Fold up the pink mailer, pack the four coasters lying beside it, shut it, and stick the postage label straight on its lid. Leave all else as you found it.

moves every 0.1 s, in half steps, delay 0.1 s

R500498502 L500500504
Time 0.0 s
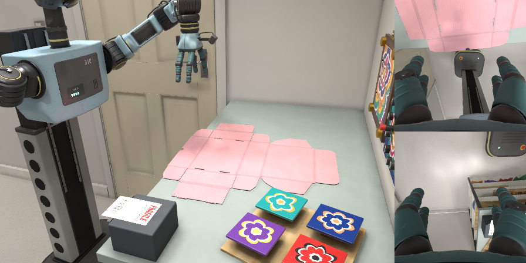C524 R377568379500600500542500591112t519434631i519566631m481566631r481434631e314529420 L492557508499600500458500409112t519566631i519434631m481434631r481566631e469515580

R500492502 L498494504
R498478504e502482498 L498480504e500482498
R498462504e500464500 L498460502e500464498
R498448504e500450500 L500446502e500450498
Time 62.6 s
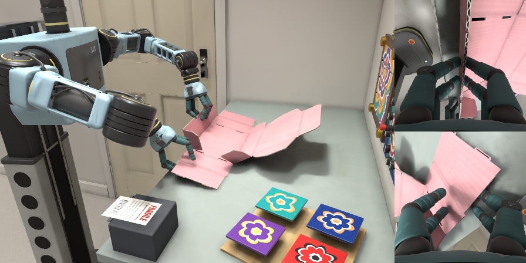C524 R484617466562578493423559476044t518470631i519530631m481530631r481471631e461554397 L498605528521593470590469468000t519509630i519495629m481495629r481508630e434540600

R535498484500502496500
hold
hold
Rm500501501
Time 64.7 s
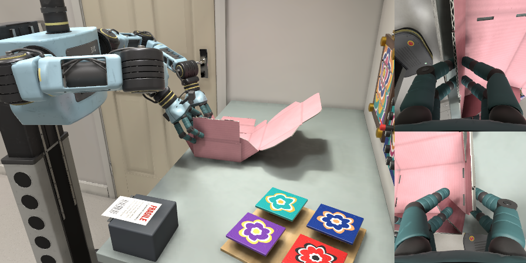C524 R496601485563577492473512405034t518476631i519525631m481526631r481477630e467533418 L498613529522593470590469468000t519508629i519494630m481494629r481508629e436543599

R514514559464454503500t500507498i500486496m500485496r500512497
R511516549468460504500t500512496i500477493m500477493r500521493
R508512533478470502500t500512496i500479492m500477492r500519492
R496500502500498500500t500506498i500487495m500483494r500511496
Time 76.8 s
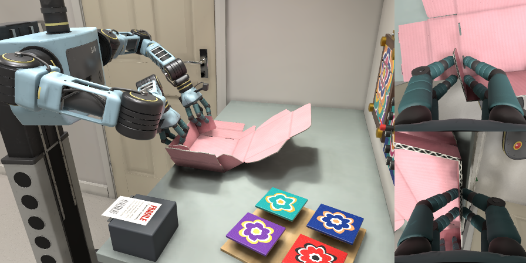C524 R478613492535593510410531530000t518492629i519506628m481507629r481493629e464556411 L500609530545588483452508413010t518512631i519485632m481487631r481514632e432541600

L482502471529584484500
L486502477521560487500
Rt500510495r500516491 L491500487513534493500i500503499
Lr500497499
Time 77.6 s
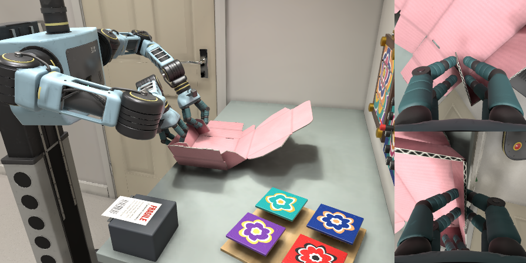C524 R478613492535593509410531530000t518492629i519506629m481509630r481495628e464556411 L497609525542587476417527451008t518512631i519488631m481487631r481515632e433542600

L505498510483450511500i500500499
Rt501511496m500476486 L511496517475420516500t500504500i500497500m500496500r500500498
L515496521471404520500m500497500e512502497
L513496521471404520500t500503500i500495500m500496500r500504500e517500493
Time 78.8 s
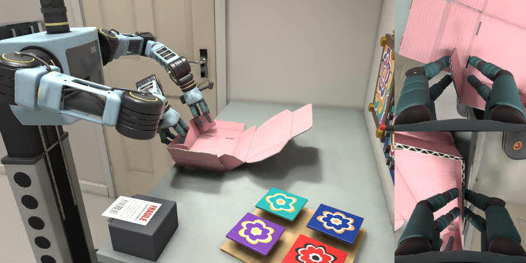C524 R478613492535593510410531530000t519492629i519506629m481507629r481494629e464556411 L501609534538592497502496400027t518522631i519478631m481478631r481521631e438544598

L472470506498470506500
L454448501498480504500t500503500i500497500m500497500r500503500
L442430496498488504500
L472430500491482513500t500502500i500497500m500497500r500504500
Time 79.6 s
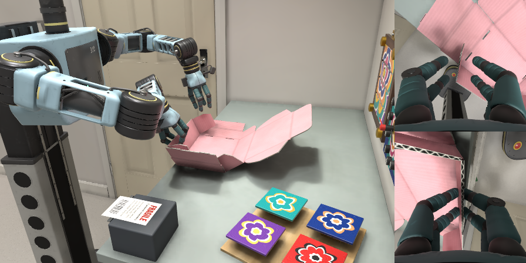C524 R478613492535593510410531530000t519492629i519506629m481507629r481494629e464556411 L502594537520598494541486410038t518527631i519473631m481473632r481527631e439541598

L628468529454430549500
L621482516463428546500t500502500
L612502502475424540500
L601524483488418535500e586512420
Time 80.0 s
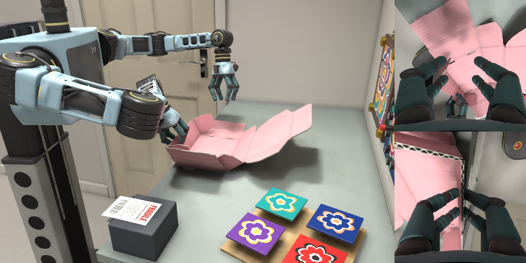C524 R478613492535593510410531530000t519492629i519506629m481507629r481493629e464556411 L523590541498596472577484438043t518530631i519471631m481470632r481530631e452544590

L594542468500414532500
L591554458508412531500
L589560454512410529500
L573552459512426523500
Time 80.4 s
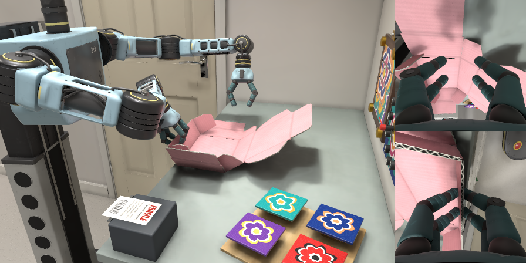C524 R478613492535593510410531530000t519492629i519506629m481507629r481493629e464556411 L539596537493594467598502482043t518530631i519471631m481470632r481530631e467546575

L544534475509452513500
hold
L502504498
hold
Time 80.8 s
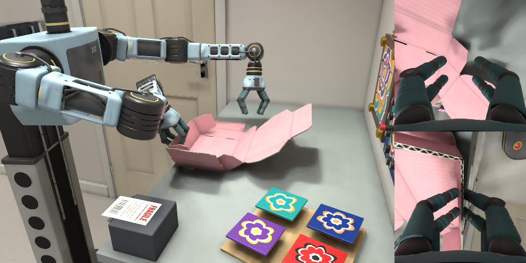C524 R478613492535593510410531530000t519492629i519506629m481507629r481493629e464556411 L547602533493595469599510509043t518530631i519470631m481470632r481530631e475547562

hold
hold
hold
hold
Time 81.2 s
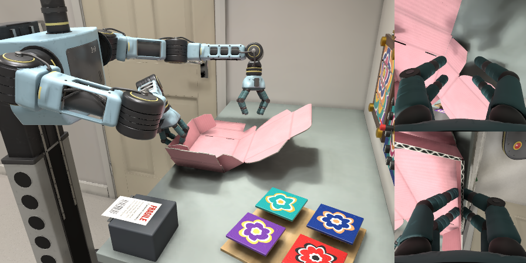C524 R478613492535593510410531530000t519492629i519506629m481507629r481493629e464556411 L547602533494595470599510510043t518530631i519470631m481470632r481530631e474547562

L494498498
hold
hold
hold
L497520490t500499500m500501500r500499500
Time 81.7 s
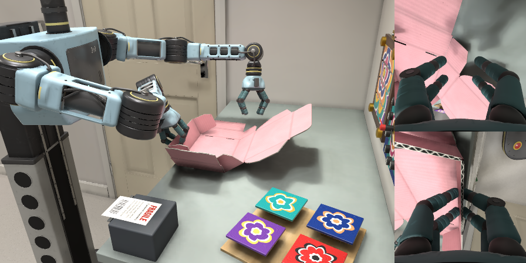C524 R478613492535593510410531530000t519492629i519506629m481507629r481493629e464556411 L547602533494595470599510510043t518530631i519470631m481470632r481530631e474547562

L495544482i500501500m500502500
L494560476500502500500t500496499i500507499m500507498r500494499
L494564476t500497500i500503500m500502500r500497500
L494558476t500495499i500507498m500508498r500492498
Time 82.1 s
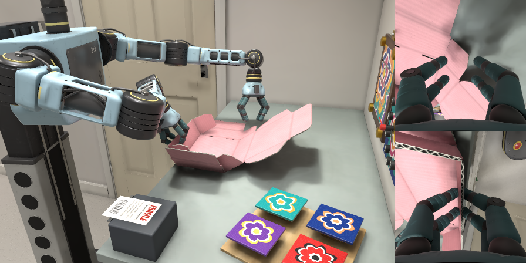C524 R478613492535593510410531530000t519492629i519506629m481507629r481493629e464556411 L546609530493595470599510509038t518528631i519473631m481474631r481527631e475549561

L493548479t500496500i500503500m500503500r500497500
L493530487498502498500i500505499m500505499r500495499
L492510493t500493499i500511498m500511498r500489498
L490498499496502498500t500488496i500519494m500518494r500482494
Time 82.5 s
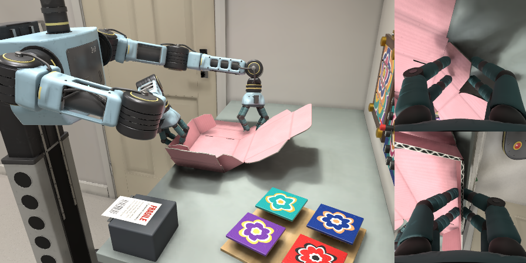C524 R478613492535593510410531530000t519492629i519506629m481507629r481493629e464556411 L546617527493595469599510508029t518523630i519478630m481478630r481522630e475553558

L490492501496502498500t500497500i500501501m500501501r500499501
Rt499510495i501483491m501478486r501516492 L488490501496500498500t500499502m500498503r500507503
L486488501500494500500t500503502i500496502m500497502r500502502
L472480504508472503500t500494498i500510497m500510497r500489497
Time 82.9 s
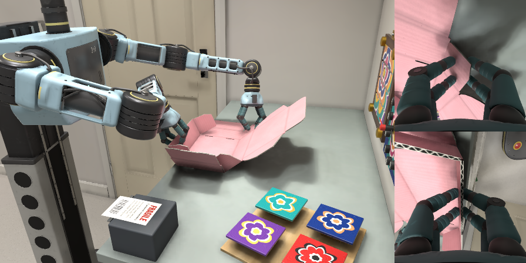C524 R478613492535593510410531530000t518492629i519506629m481507629r481493629e464556411 L545616527494594468599509508018t518518631i519484630m481485630r481518630e473553560

L458474505516450507500t500492497i500515495m500514495r500484495
L446474504515434509500t500488496i500519493m500518492r500480492
L440478500509426511500t500490496i500515493m500516492r500483492
L442486496505424512500i500510495
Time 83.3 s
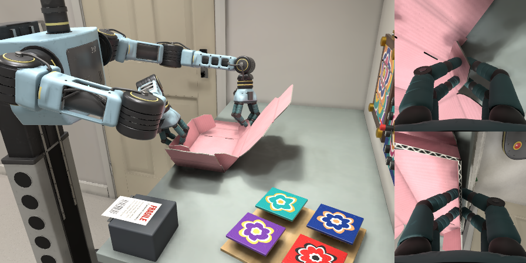C524 R478613492535593510410531530000t518492629i519506629m481506629r481493629e464556411 L538613528499597474593510535000t518511628i519496626m481492628r481509628e469553570

L447490490501424516500i500508496r500487493
L455496485500424522500t500493497
L463500481500424526500m500515492r500489494
L469502478502426530500r500490495
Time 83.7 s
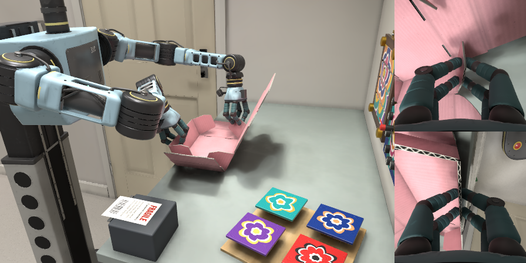C524 R478613492535593510410531530000t518492629i519505629m481506629r481493629e464556411 L530611527502597476568517571000t518511628i519496626m481492628r481506627e463552578

L472504476502426530500
L474506474502426530500
L478508472498424530500i500509495m500516491r500492497
L480508471496424530500r500493498
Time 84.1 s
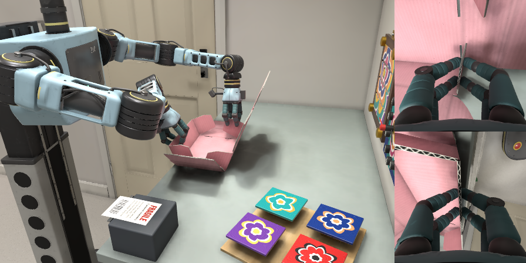C524 R478613492535593510410531530000t518492629i519505629m481506629r481493629e464556411 L526610523497597476529524593000t518511628i519496627m481492628r481505626e463552578

L484508471496432526500t500494498i500508495m500514493r500495499
L495504484507474513500t500496498i500507496m500513494r500498500
L506500496518524501500t500497499i500505497m500509496r500499500
L516496507529562492500t500499500i500502499m500503499r500499500
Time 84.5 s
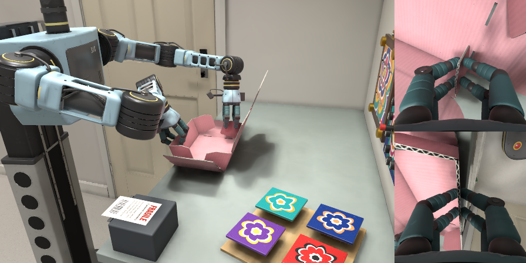C524 R478613492535593510410531530000t518492629i519505629m481506629r481493629e464556411 L525611519494597475499525597000t518511628i519495627m481491628r481506626e464553576

L521492512531578488500t500501500i500499500m500499500r500501500
L521494513527576488500t500503500i500498500m500497500r500501499
L521494513519568487500t500501500i500499500m500499500r500499499
L521494513509558489500t500502500i500498500m500498500r500500499
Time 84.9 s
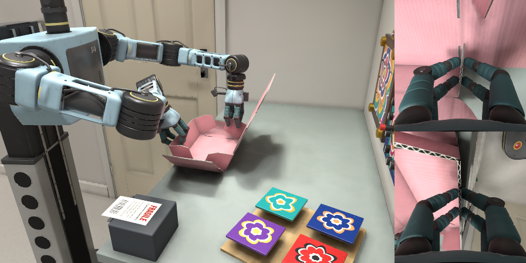C524 R478613492535593510410531530000t518492629i519506629m481506629r481493629e464556411 L528610522494600493539509592003t518513628i519493627m481490628r481509626e469551571

L519496511503550490500t500506501i500491501m500493501r500506501
L521496512499546490500t500508502i500487502m500489502r500512503
L522488508499542492500t500508502i500487503m500490502r500515504
L522456496498530494500t501508502i500488503m500490502r500513504
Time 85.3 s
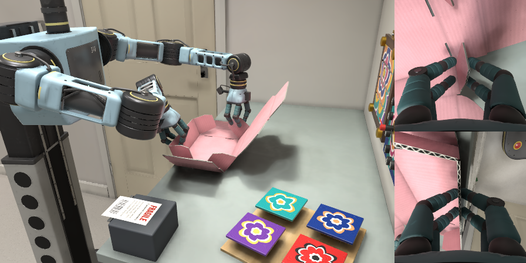C524 R478613492535593510410531530000t518492629i519506629m481506629r481493629e464556411 L532610524498600495564505576018t518519629i519484629m481483629r481516628e470550570

L521424485498518496500t501507501i500490502m500491501r500509502
L509414493500522494500
Ri500484491r500518491 L491424509501538490500t500503500i500495500m500495500r500504500
L470446534503560484500t500502500
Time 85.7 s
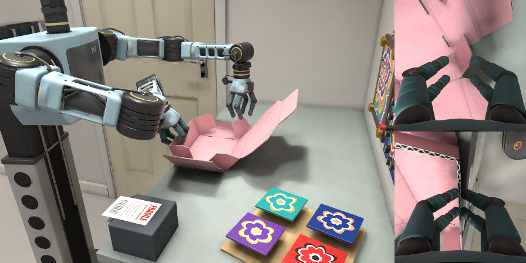C524 R478613492535593510410531530000t518492629i519506629m481506629r481493629e464556411 L535599523500600495575503566037t519527631i519474631m481473631r481526631e471547569

L452466555501578480500t500502500i500498500
L441478566504588478500
L437484570504592478500i500499500m500499500r500501500
L437486572504594478500t500501500
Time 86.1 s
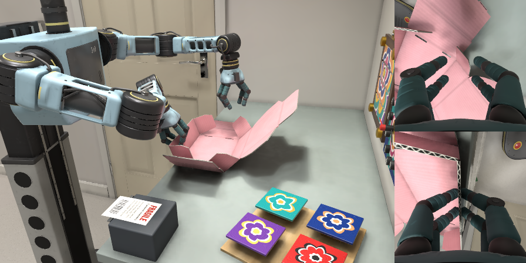C524 R478613492535593510410531530000t518492629i519506629m481506629r481493629e464556411 L528593532510599494596492528041t519529631i519472631m481471631r481529631e463544580

L437486572504594478500i500498500m500499500r500501500
L439486572504594478500r500501500
L441488568504590478500i500499500
L459490547501564484500
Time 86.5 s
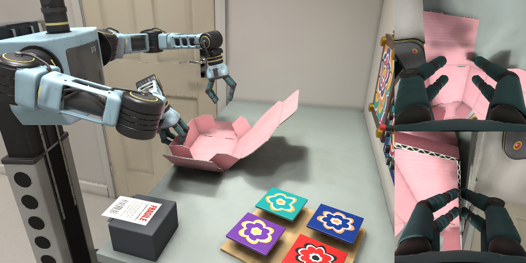C524 R478613492535593510410531530000t518492629i519506629m481506629r481493629e464556411 L518591544518598488594479474043t519529631i519470631m481471631r481529631e448541593

L476494524501536492500
hold
hold
hold
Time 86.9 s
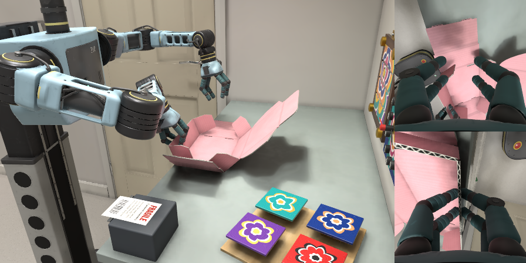C524 R478613492535593510410531530000t518492629i519506629m481506629r481493629e463556411 L514590549520597484585474454043t519529631i519470631m481471631r481530631e438538598

hold
R508488501 L484520499505516490500
R518478499 L472542500507534482500
R528468500 L462560499510548475500
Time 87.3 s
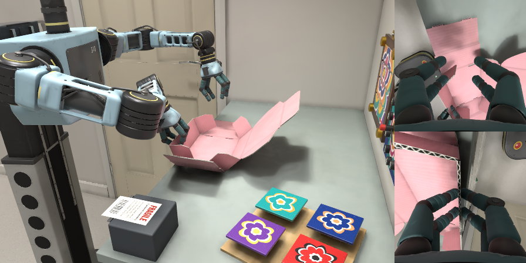C524 R479612492535593510410531530000t518492629i519506629m481506629r481493630e464556411 L514591549522596484582473450043t519529631i519470631m481471631r481530631e438538599

R530466498500502500500 L458564501510552473500
R530466498 L458564501510554473500
R528468498 L462564501508550472500
R520476499 L476560504498532474500
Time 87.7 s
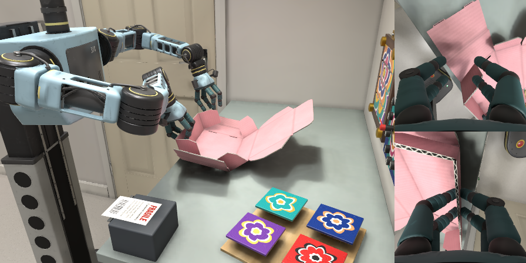C524 R484607493535593509410531531000t518492629i519506629m481506629r481493630e464553411 L507602549531593481559466427043t519529631i519470631m481471631r481530631e429537601

R510486499 L491556509488510473500
L503552512480494475500
Rt501510496m500480488r500519490 L509550515476486476500
L515542509477486478500
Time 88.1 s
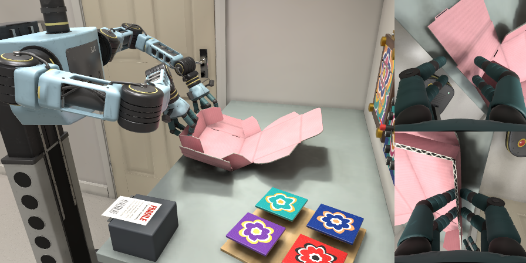C524 R486605493535593509410531531000t518492629i519506629m481506629r481492630e465552411 L507612551544586473548453426043t519529631i519470631m481471631r481530631e423535603

L524532504481488483500
L534518494489492487500
L543506487493496491500
L549500481
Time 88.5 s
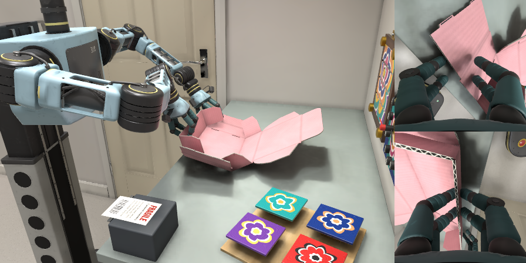C524 R486605493535593509410531531000t519492630i519506629m481506629r481493630e465552411 L511617551553578468547441434043t519529631i519470631m481471631r481530631e424536602

L549498481496498496500
L535496486
hold
L504496496
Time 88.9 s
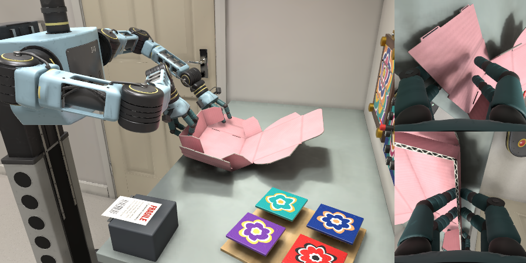C524 R486605493535593509410531531000t519492630i519506629m481506629r481492630e465552411 L519617549555577467547439436043t519529631i519470631m481471631r481530631e429540601

hold
hold
hold
R498510498 L495484490515520491500
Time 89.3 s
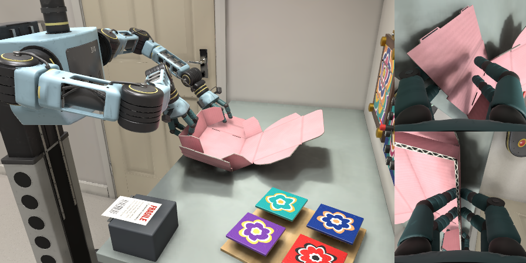C524 R486605493535593509410531531000t519492630i519506629m481506629r481492630e465552411 L519617549555577467546439436043t519529631i519470631m481471631r481530631e430540601

R498520498 L489468479527538484500
R498530498 L486456471538550479500
R498532498502500500500 L482452467540552477500i500501500m500501500r500499500
R498532500 L480454465538552477500t500496499i500507499m500506499r500494499
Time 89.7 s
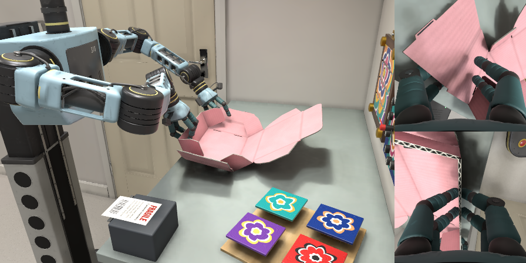C524 R486608493535593509410531531000t519492630i519506629m481506629r481493630e464553411 L518612546555577467527447420044t519529631i519470631m481471631r481530631e429539601

R498532500 L479456462536550478500t500493499i500512498m500512498r500488498
R496522500 L477458460533548480500t500488497i500519495m500518495r500482495
Rt500510495i500482489 L475462454531544480500t500493499i500513497m500511497r500489497
R498504498 L474468448531544482500t500504502i500494502m500493502r500509502
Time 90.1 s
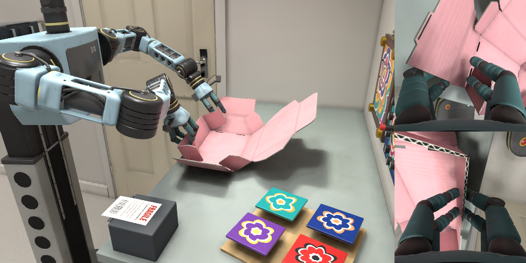C524 R486613493535593510410531532000t519493629i519507629m481506629r481493629e464555411 L515605540555577467496463407023t519520629i519481629m481482629r481516628e427538602

L474472442531542482500t500506502r500514504
R498500498498500502500 L476478440529542482500i500489503m500490503r500515504
L476484438529542482500t500500501i500498501m500498501r500505502
L474492438529542482500t500495499i500510498m500509498r500493499
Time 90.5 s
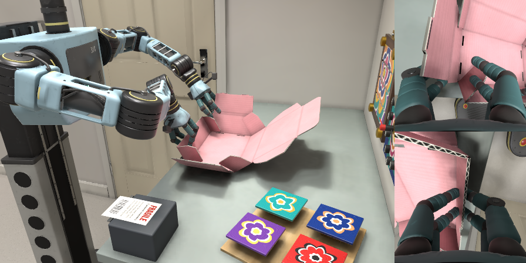C524 R486613492535593510410531532000t519493629i519507629m481506629r481493629e464556411 L511601531555577467470482406038t519525631i519471632m481472632r481526631e429538601

L474500438529542480500t500491498i500519495m500518495r500484496
L474510438531544480500t500487496i500525492m500524492r500478493e539516487
L474516442531544480500r500484494e537516487
L481514457525534486500t500506502i500491503m500494502r500512504
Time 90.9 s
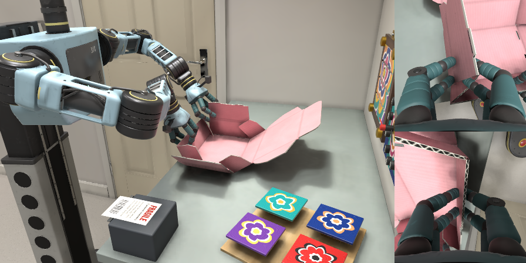C524 R486613492535593510410530532000t519493629i519506629m481506629r481493629e464556411 L508602521555577467447503416009t519514628i519489627m481486628r481508626e433541600

L486510475513518493500t500513504i500480506m500486504r500520506
L499494514487486507500t500512503i500478505m500488503r500519505
L512484555466454522500t500507501i500483502m500492501r500514502
L524486586452434531500t500506500i500486500m500492501r500513501
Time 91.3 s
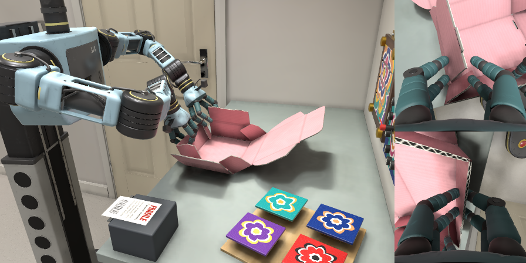C524 R486613492535593509410530532000t519493629i519507629m481506629r481493629e464556411 L506602519555577467442508419036t519525631i519472632m481472632r481523631e436542599

L523496596450430533500t500505500i500495499m500493500r500511500
L506510589464440532500i500503499r500509500
L485516577482454533500i500506499m500500499r500505499
L461518565499470536500m500504499r500502499
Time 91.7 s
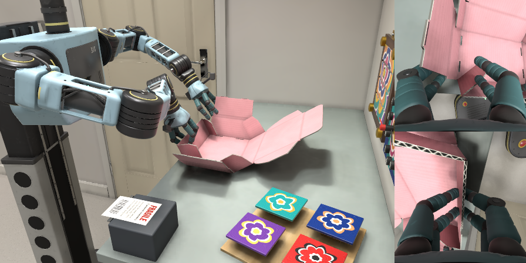C524 R486613493535593509410530531000t519493629i519506629m481506629r481493629e464556411 L509602534553578468477477405048t519530631i519466631m481464632r481535631e427537602

L450518555507480537500m500505499r500500499
L459514535508490527500r500498500
Lr500497500
Lr500497500
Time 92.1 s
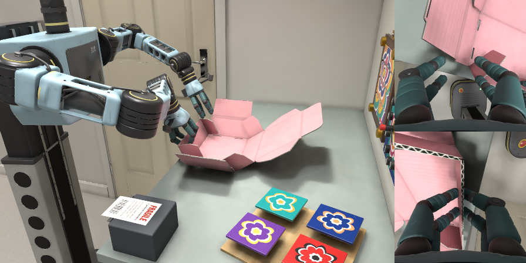C524 R486613493535593509410530531000t519492629i519506629m481507629r481494629e464556411 L502605543541588475492476403044t519530631i519469631m481469631r481534631e423535603

Lm500501500r500497500
hold
Lr500499501
hold
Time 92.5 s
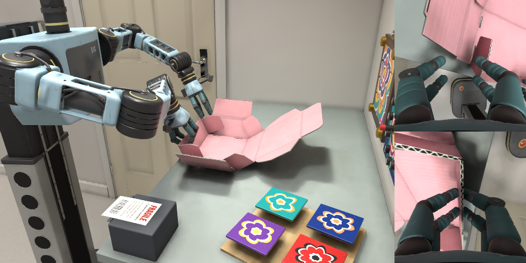C524 R486613493535593510410530531000t519492629i519506629m481507629r481494629e464556411 L502605543540588476492477403044t519530631i519469631m481469631r481530630e423535603

hold
hold
hold
L496488504493478508500t500499500i500502500m500501500r500499500
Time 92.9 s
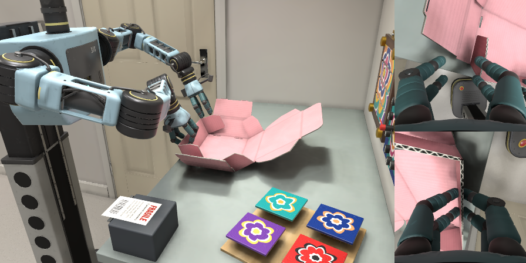C524 R486613493535593510410530531000t519492629i519506629m481507629r481494629e464556411 L502605543540588476492477403044t519530631i519469631m481470631r481530631e423535603

L493478510485458515500t500497499i500505499m500505499r500495499
L493470514481442521500t500492498i500512498m500512498r500487497
L491468513478438525500t500489498i500516497m500516497r500484496
L493468512478436525500t500499500i500502500m500502500r500498500
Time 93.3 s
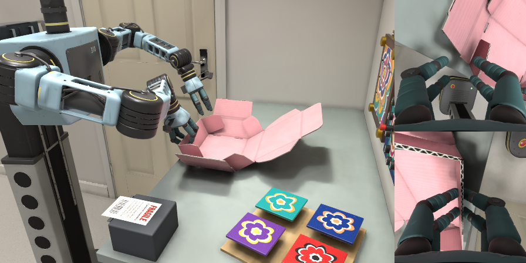C524 R486613493535593510410530531000t519492629i519506629m481507629r481494629e464556411 L501602545538590478517470406032t519525630i519476630m481477630r481522630e422534603

L493466512478436525500t500502501i500497501m500497501
L493468514478436525500t500504502i500493502m500493502r500508503
L491466513478436523500t500501501i500497501m500497501r500504501
L491468513476436522500r500502501
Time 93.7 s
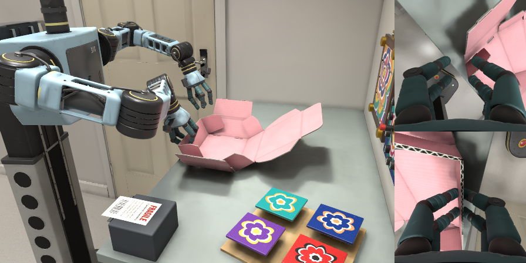C524 R486613493535593510410530531000t519492629i519506629m481507629r481494629e464556411 L500597547533592479554463424032t519525631i519476631m481476631r481523631e421533603

L493466514476436522500r500499500
L493468514478436525500t500496499i500506499m500505499r500494499
L493468514478436525500t500497500i500502500m500502500r500498500
L491468513478436525500t500495499i500507499m500507499r500493499
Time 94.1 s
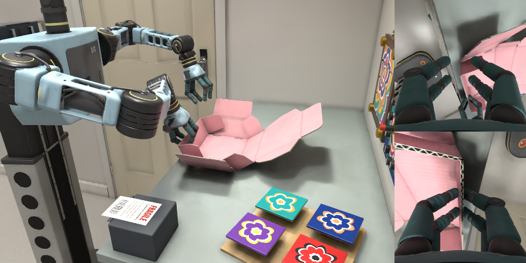C524 R486613493535593510410530531000t519492629i519506629m481507629r481494629e464556411 L499592550529593479582464455029t519523631i519478630m481478630r481521631e419532603

Rt499509496i501483490m501478486r501517490 L491468513478436523500t500501500i500499500m500499500r500500501
R492500495500494500500 L492470503482432523500t500501501i500499501m500499501r500502501
R484500493500488500500 L495472490487430521500t500501501
R479498490500484500500 L495474482492428522500r500502500
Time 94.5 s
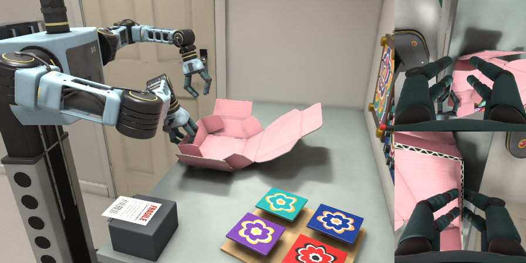C524 R486613492535593510409530530000t518492629i519506629m481507629r481493629e464556411 L498587552525594478596473493027t519522631i519479631m481479631r481521631e418531603

R477498490502482500500 L496474478495428520500
R479498488502480500500 L498476478495426520500
R477498490502480500500 L500478476495426520500
R477498490500480500500 L508480476495426520500
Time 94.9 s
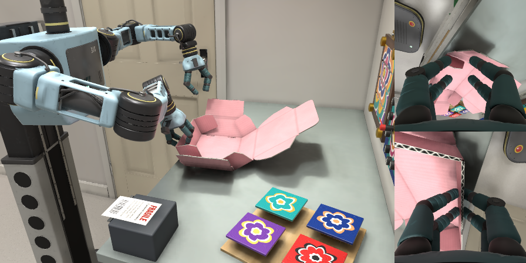C524 R482613491533593514407530520000t518492629i519506629m481507629r481493629e463555407 L497583549521596484593485535027t519522631i519478631m481478631r481522631e423533603

R479500490500482500500 L518484475495426520500
R482500493500484500500 L536488474497426518500e578518477
R486500493500488500500 L554496472497426518500e590518468
L570502469499426518500e601518457
